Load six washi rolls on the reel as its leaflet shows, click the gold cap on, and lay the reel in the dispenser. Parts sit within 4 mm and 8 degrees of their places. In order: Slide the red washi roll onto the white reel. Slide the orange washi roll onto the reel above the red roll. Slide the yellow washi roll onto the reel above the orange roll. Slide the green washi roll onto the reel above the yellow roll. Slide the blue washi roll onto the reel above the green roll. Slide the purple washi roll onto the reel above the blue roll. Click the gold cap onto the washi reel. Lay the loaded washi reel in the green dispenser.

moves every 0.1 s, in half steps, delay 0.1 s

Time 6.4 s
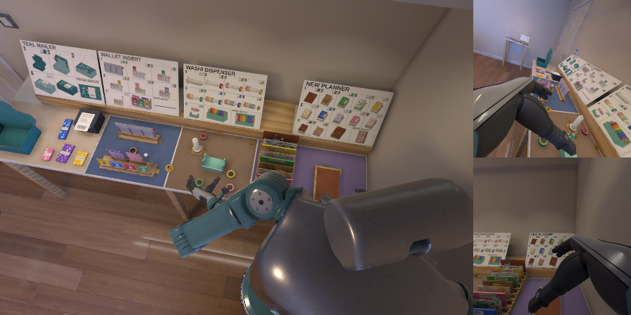C564 R614786341445562557543463582096t515488623i521606624m504606625e624743227 L466799373506545589600496496096t515512623i521394624m504394625e466721296

hold
L504500505501502498500
L519498518503506495500
L545492542507514488500
L576482572515522479500
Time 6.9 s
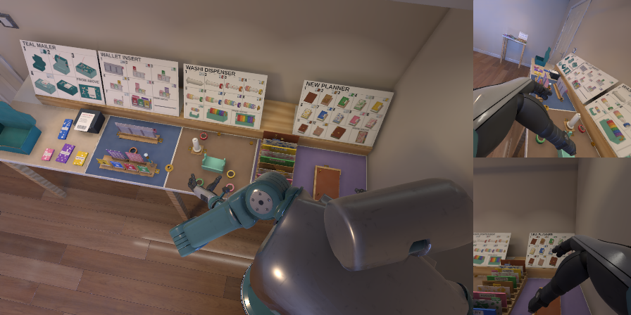C564 R614786341445562557543463582096t515488623i521606624m504606625e624743227 L469798376509544590600493493096t515512623i521394624m504394625e466721296

L610470598519532472500
L640454613523544465500
L668434621525554461500e514518559
L692410620526562459500e517516566
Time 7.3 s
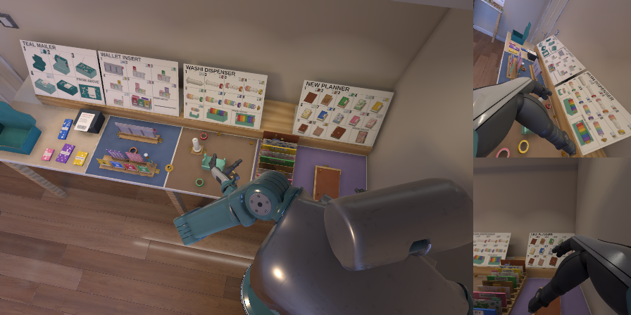C564 R614786341445562557543463582096t515488623i521606624m504606625e624743227 L495790397540525588591475465096t515512623i521394624m504394625e468724305

L707384609525570461500e519512576
L714364589525578466500e520504585
L712350565522582474500e520498593
L700344537520584486500e521490595
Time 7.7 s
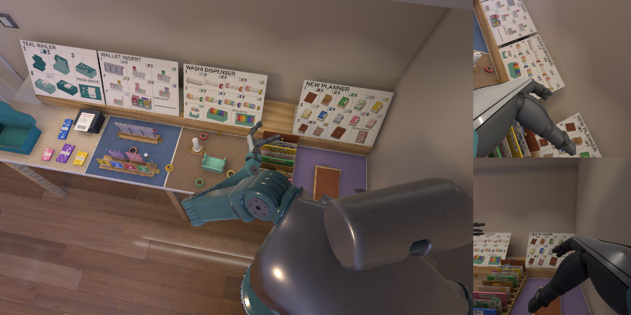C564 R614786341445562557543463582096t515488623i521606624m504606625e624743227 L539764417581495558553466422096t515512623i521394624m504394625e472727320

L681346515517582498500e521482595
L654358497516576512500e523470596
L625374487516566523500e518462593
L594390485517552535500e516454588
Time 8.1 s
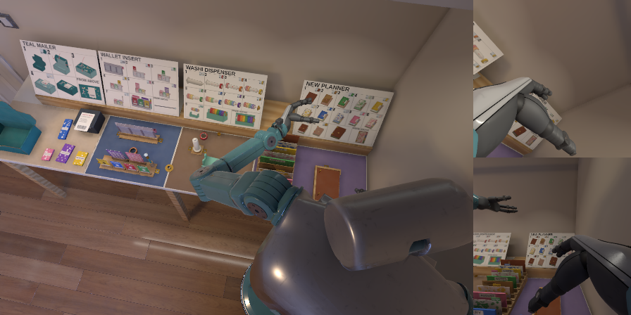C564 R614786341445562557543463582096t515488623i521606624m504606625e624743227 L575734417600493505504477403096t515512623i521394624m504394625e477725339

L565402491517538542500e512448579
L537418503517524547500e510444571
L513426514517510547500e509444561
L494432527516498544500e506446550
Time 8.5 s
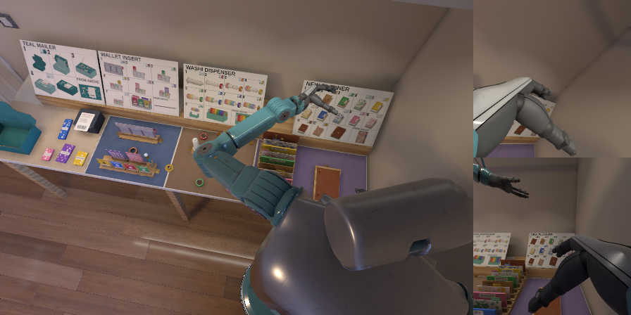C564 R614786341445562557543463582096t515488623i521606624m504606625e625743227 L587716416595524482485486402096t515512623i521394624m504394625e480715356

L481434533515488539500e504450541
L471438534513482533500e502454533
L468444532513480526500e499460525
L470450529512480519500e499468518
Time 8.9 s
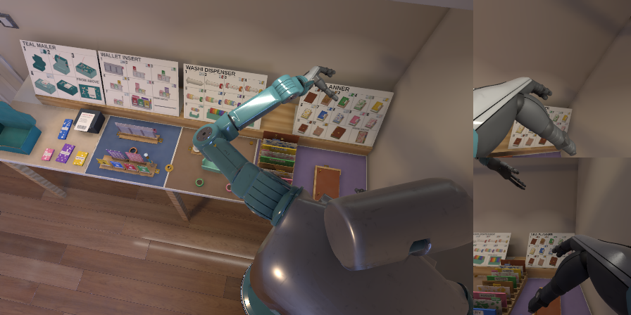C564 R614786341445562557543463582096t515488623i521606624m504606625e625743227 L582704423587550494497493400096t515512623i521394624m504394625e481704365

L474460522510484515500
L480472514507488508500
L491486508
L498496503502498501500
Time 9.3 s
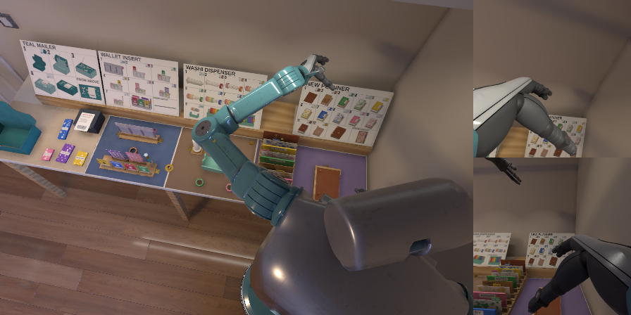C564 R614786341445562557543463582096t515488623i521606624m504606625e625743227 L577697428582557507508500400096t515512623i521394624m504394625e481699368

L499500502
L500500500
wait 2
B499502501
B498507503
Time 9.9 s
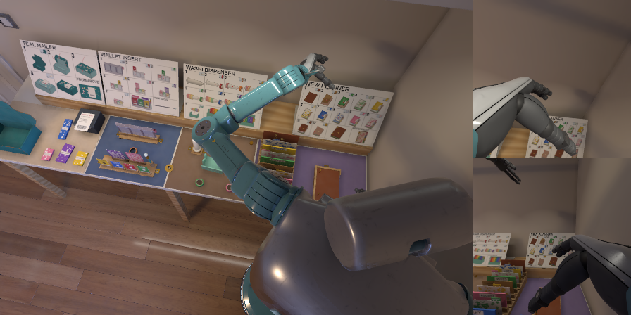C564 R614786341445562557543463582096t515488623i521606624m504606625e625743227 L577696428582557507509500400096t515512623i521394624m504394625e481699368

B496514505
B494520507
B492526509
B491532511
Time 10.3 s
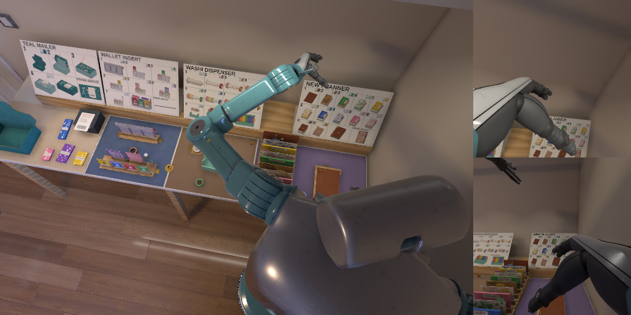C564 R608786343444562556542463583096t515488623i521606624m504606625e620743230 L570696430581557508510500401096t515512623i521394624m504394625e474699368

B489538513
B487543515
B486547517
B484551519
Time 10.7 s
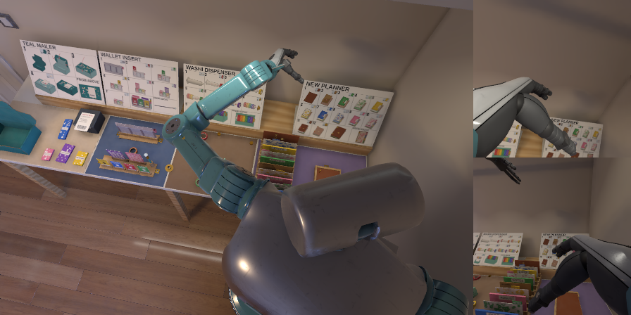C564 R590786350442562554539463584096t515488623i521606624m504606625e606743237 L548696435581557511514500401096t515512623i521394624m504394625e455699370

B483555520
B482559521
B481562523
B480565524
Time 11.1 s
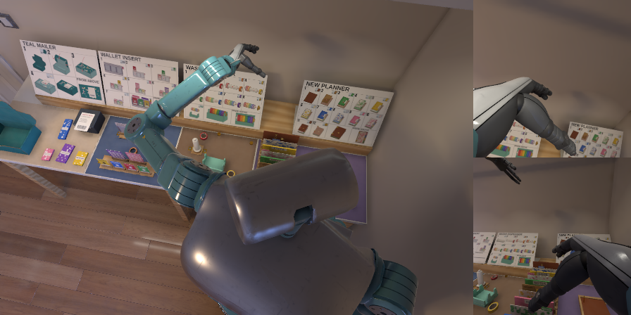C564 R565786358440562551534463586096t515488623i521606624m504606625e584743247 L519696440580557516519500402096t515512623i521394624m504394625e425699370

B479567524
B479568524
B478569525
B478570526
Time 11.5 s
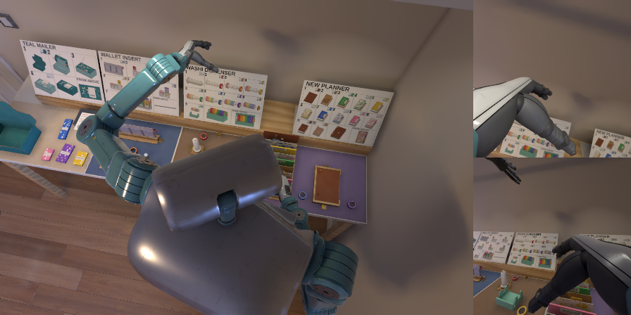C564 R525786367436562546527463589096t515488623i521606624m504606625e557743257 L473696446579557522527500404096t515512623i521394624m504394625e389699369

B478569525
B479568525
B479568524
B480566524
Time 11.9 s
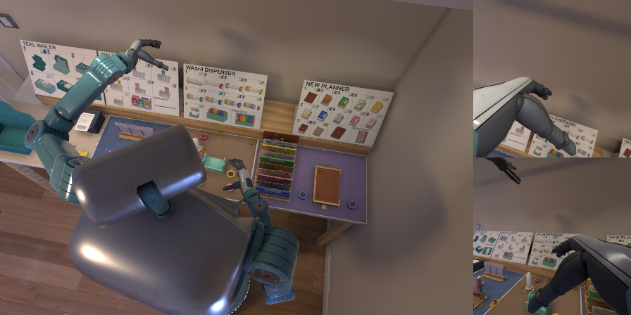C564 R487786373433562540520463591096t515488623i521606624m504606625e527743265 L429696447577557528534500406096t515512623i521394624m504394625e352699364

B481563523
B481560522
B482557521
B484554519
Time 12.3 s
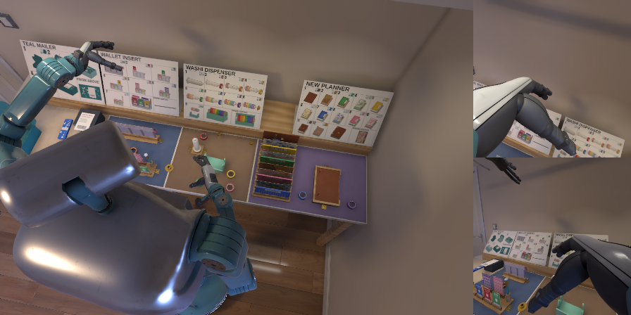C564 R452786376430562536514463592096t515488623i521606624m504606625e500743271 L389696446575557533541500409096t515512623i521394624m504394625e318699357

B485549518
B486544516
B488540514
B490535512
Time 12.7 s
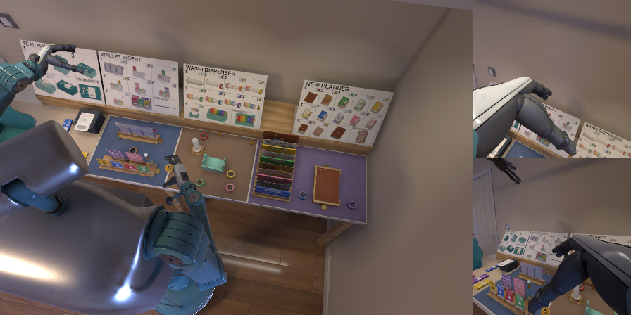C564 R425786376428562532509463592096t515488623i521606624m504606625e478743274 L357696443573557538546500411096t515512623i521394624m504394625e292699350

B492529510
B494522508
B495516506
B497510504
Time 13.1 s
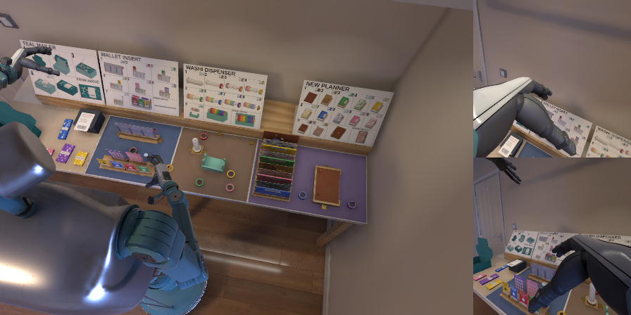C564 R408786376427562529506463593096t515488623i521606624m504606625e465743276 L339696440572557540549500413096t515512623i521394624m504394625e276699346

B499505502
hold
hold
hold
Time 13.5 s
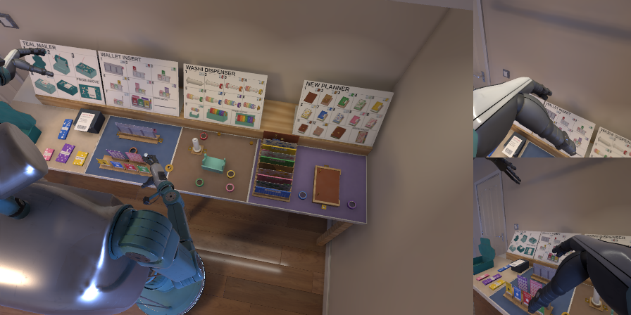C564 R405786376427562529505463593096t515488623i521606624m504606625e462743276 L335696439571557540549500413096t515512623i521394624m504394625e273699344

hold
hold
hold
hold
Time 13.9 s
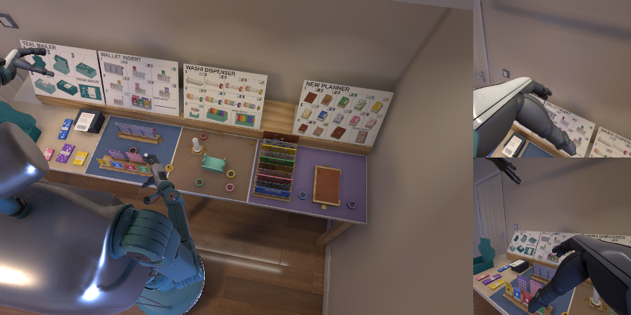C564 R405786376427562529505463593096t515488623i521606624m504606625e462743276 L336696439571557540549500413096t515512623i521394624m504394625e273699345

hold
Rm500499500
Ri498500500m500488501
Ri496500500m500457488
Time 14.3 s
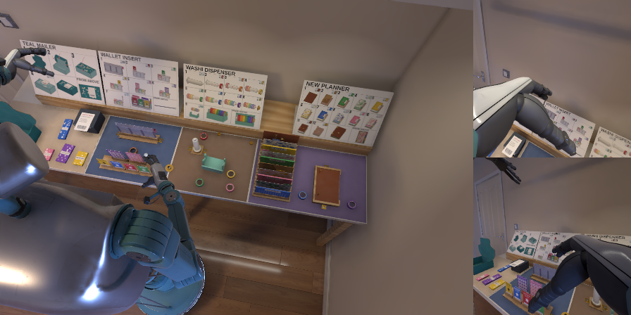C564 R405786376427562529505463593096t515488623i521606624m504606625e462743276 L336696439571557540549500413096t515512623i521394624m504394625e273699345

Ri495500500m501442464
Rm502456455
Ri498500500m502480465
Rm501495485
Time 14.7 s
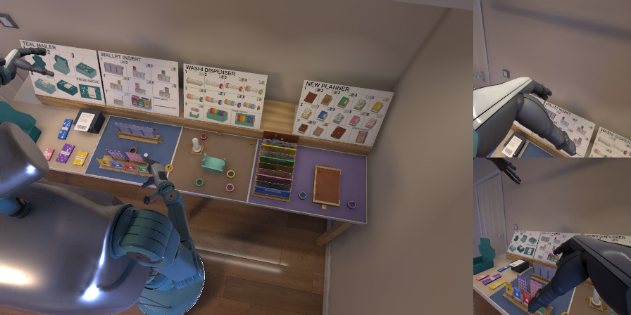C564 R405786376427562529505463593072t515488623i516604624m505546587e462743276 L336696439571557540549500413096t515512623i521394624m504394625e273699345

Rm500498493
Rm500500495
hold
R501498505500498500500
